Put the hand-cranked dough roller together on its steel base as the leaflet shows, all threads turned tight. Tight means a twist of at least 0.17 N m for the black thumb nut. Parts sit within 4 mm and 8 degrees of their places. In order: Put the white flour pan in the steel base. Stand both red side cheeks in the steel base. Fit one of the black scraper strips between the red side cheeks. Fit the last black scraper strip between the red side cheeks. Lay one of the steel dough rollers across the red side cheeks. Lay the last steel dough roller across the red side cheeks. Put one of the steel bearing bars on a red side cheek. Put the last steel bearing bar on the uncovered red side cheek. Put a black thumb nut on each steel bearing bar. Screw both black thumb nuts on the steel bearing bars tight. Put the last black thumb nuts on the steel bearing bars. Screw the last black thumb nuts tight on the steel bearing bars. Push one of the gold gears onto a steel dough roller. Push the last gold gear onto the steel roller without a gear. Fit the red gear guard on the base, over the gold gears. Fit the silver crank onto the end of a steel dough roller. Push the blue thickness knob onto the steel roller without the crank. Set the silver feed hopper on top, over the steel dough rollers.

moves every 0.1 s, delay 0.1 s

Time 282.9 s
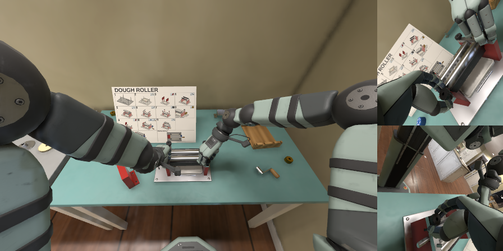C546 R519629324500600500429500430027t513519604i520559605m505559605r492534555e565538296 L476629322501600499507499400027t513481604i520441605m505441605r492466555e461519273

R499500499500445500500 L501499500500444501500e518523523
R499500499501453500500 L500499500500452500500e513522522
R499500498501474499500 L500500498500472500500
hold
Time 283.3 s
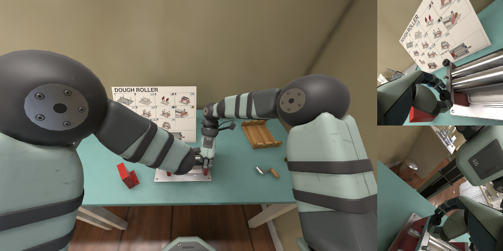C546 R519629323499600500491500400027t513519604i520559605m505559605r492534555e545538296 L477629323500600500569500428027t513481604i520441605m505441605r492466556e467526280

R501499498500500500500
hold
hold
hold
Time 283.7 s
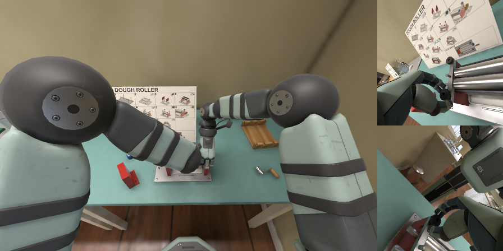C546 R519629323499600500492500400027t513519604i520559605m505559605r492534555e545538297 L477629322500600500571500430027t513481604i520441605m505441605r492466556e467526281

hold
hold
R499499498
L500499499
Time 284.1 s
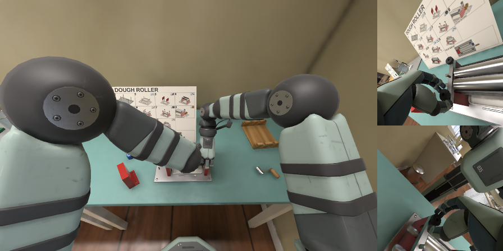C546 R519629323499600500492500400027t513519604i520559605m505559605r492534555e545538297 L477629322500600499571500430027t513481604i520441605m505441605r492466556e467526281

hold
hold
R499500499500501500500t500502500i500498500m500497500 L499500498500501500500t500497500i500503500m500503500
R499500498500504500500t500504500i500496500m500495500 L498500498500504500500t500496500i500505500m500505500
R499499498500512500500 L499500498500512500500t500496500m500505500
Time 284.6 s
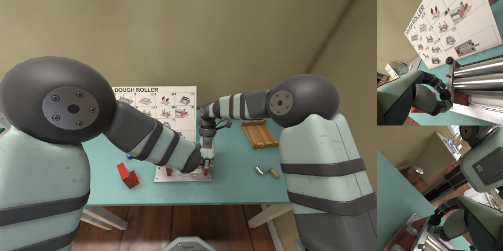C546 R519629323499600500490500401024t513521604i520557605m505557605r492534555e546538297 L477629322500600499569500428023t513479604i520443605m505443605r492466556e466526281

R500499499500521500500t500504500i500496500m500495500 L499500498500520500500t500496500i500505500m500504500
R500499499500532500500t500506499m500497499 L500500498500531500500t500493498i499503499m500503498
R500499499500540500500t502520494i499491497m499491496r500500498 L500500498500541500500t502478492i498511496m500510495r500500498e464493503
R500499499500545500500t504529488i498486495m499487493 L500500498500546500500t504465482i497518492m499517491
